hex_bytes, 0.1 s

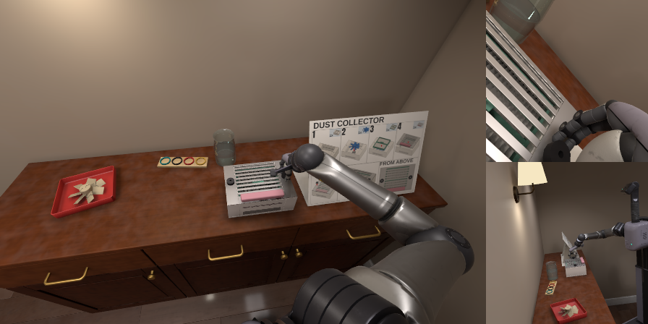R 146 529 454, 0 100 0, -6 0 100, 22, tips 12 20 104, 20 54 105, 6 54 105, -9 34 55. Base. Head -33 46. Camera 1485, 0 72 70, 100 0 0

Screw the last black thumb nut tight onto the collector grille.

8047F97FF7FD80CA95F1380080F7F98008008008008008008008007F3800800800800800
